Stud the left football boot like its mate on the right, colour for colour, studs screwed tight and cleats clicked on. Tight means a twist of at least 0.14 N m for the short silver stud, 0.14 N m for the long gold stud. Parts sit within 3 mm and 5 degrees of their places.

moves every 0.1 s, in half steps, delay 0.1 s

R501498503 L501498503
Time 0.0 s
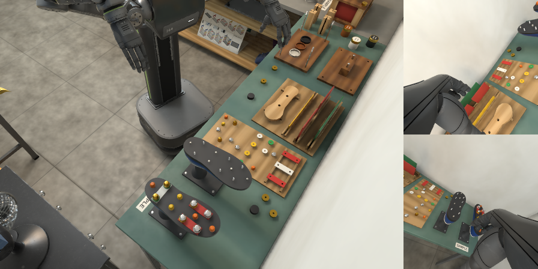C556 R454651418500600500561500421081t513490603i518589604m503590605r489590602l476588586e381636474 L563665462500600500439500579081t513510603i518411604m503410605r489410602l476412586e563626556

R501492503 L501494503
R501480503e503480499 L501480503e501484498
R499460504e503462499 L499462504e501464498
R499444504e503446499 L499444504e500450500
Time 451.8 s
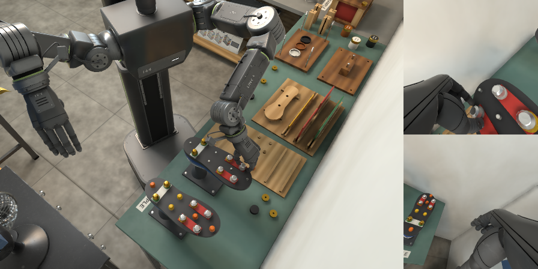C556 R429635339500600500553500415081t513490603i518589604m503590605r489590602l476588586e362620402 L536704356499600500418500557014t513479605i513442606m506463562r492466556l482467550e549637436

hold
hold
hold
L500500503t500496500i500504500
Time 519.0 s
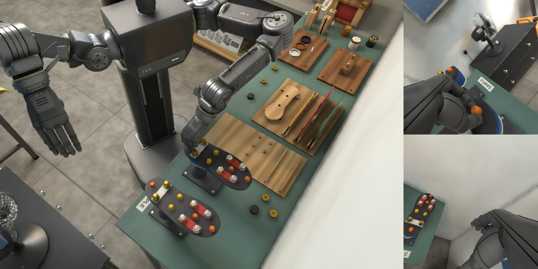C556 R429635339500600500553500415081t513490603i518589604m503590605r489590602l476588586e362620402 L494706378500600500571500570004t513474604i513450606m505463556r492465550l482466545e563646446

Lt500501500i500499500
Lt500502500i499499500
Lt500503500i499498499
Lt500503500i499497500
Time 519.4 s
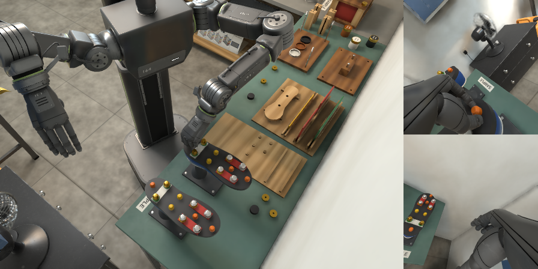C556 R429635339500600500553500415081t513490603i518589604m503590605r489590602l476588586e362620402 L494706378500600500571500570007t513475605i513448606m505463556r492465550l482466545e563646446

Lt500503500i500495500m500500502r500500502l500500501
Ll500501503
Ll500501503
Lm500500502r500500502l500501503
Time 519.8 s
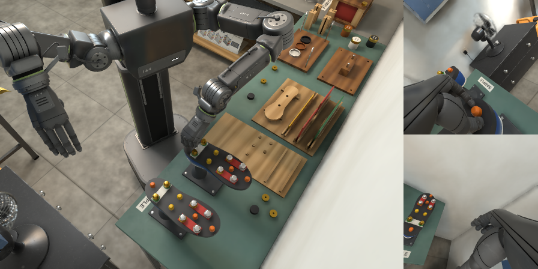C556 R429635339500600500553500415081t513490603i518589604m503590605r489590602l476588586e362620402 L494706378500600500571500570012t513478605i513444606m505463558r492465551l482467547e563646446

L500494503
L500488503m500500502r500500502
L500480503t499494500i500507500m500500503r500501503e497484503
L501476504r500501502e498484504
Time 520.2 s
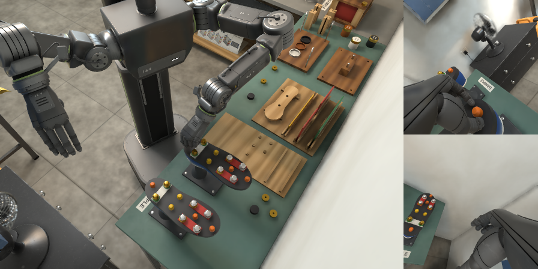C556 R429635339500600500553500415081t513490603i518589604m503590605r489590602l476588586e362620402 L494705378500600500571500570013t513479605i513443606m505463560r492465554l482468550e563646446

L501480504t500495500i501508500
L500488506t500495500i501508500
Lt500495500i501507499
Lt500495500i501507499
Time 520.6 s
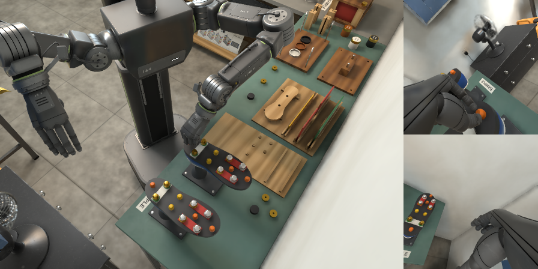C556 R429635339500600500553500415081t513490603i518589604m503590605r489590602l476588586e362620402 L494702379500600500571500570001t512471605i513453606m505463562r492466555l482468550e562644446

Lt500495500
Lt500495500
Lt500497499i500503499
Lt501493497i501507497m500500498r500500498l501499499
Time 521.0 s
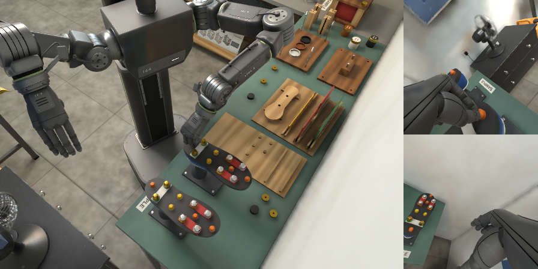C556 R429635339500600500553500415081t513490603i518589604m503590605r489590602l476588586e362620402 L494702379500600500571500570000t512467605i514457605m505463562r492466555l482468550e562644447

Lt501495498i501506498m500500497l501499498
L501502502r500500497
L501506502m500500498l500500498
L500510503m500500498r500500498
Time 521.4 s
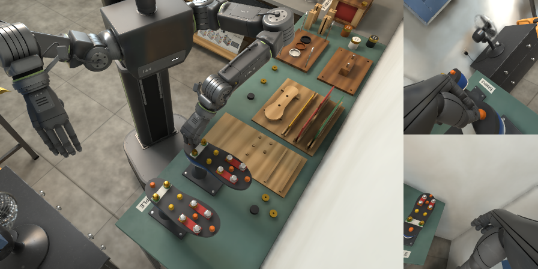C556 R429635339500600500553500415081t513490603i518589604m503590605r489590602l476588586e362620402 L494702379500600500571500570000t512467604i514458605m505463559r492466553l482467548e562644446

L500512503l500500499
L501512504t501493498i501508497
L501514504t501492497i502509496m500500499r500499499l500499499
L501518504m500500498r500499498
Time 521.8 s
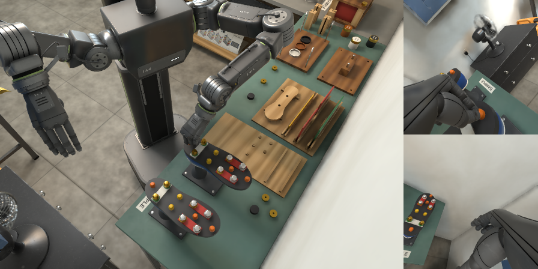C556 R429635339500600500553500415081t513490603i518589604m503590605r489590602l476588586e362620402 L494703378500600500571500570000t512467604i514458605m506463557r492466551l482467546e562644446

L503522503i501509497l500499499
L502524506l500500499
L503498503500500500500
L503498503
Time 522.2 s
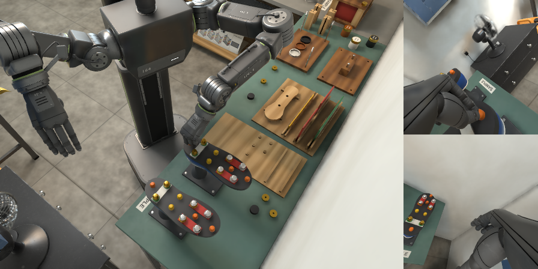C556 R429635340500600500553500415081t513490603i518589604m503590605r489590602l476588586e362620402 L494703378500600499571501570000t512467604i514459605m506463556r492465550l482466545e562645446

hold
hold
hold
hold
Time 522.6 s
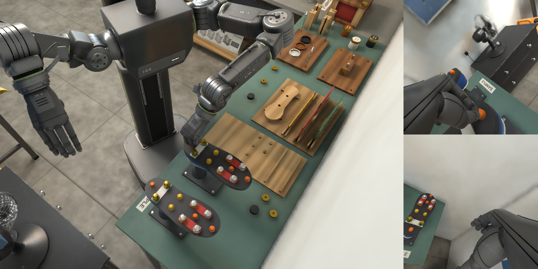C556 R429635339500600500553500415081t513490603i518589604m503590605r489590602l476588586e362620402 L494703378500600500571501570000t512467604i514459605m506463556r492465550l482466545e563645446

L508482506502500499500t501493498i501508497
L518464506t501501500i500499500m500500501r500500501l500500501
L538450507t501514501i499483502m500500505r499500503l500500502
L555450505t501521500i499474501m500500506r500501503l500501504
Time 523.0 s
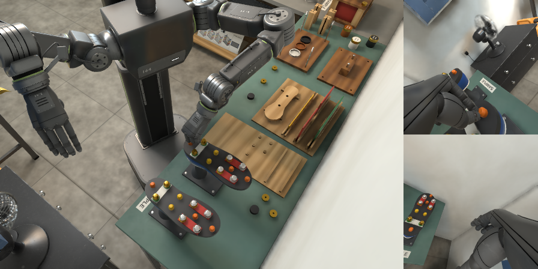C556 R429635339500600500553500415081t513490603i518589604m503590605r489590602l476588586e362620402 L496700379500600500571500570000t512469605i514459605m506463556r492465550l482466545e563644447

L565458505t500519500i498475500m500500505
L568470505r500500502e522504531
L566478506r500500502e521506530
L565484505l501500501e520504533
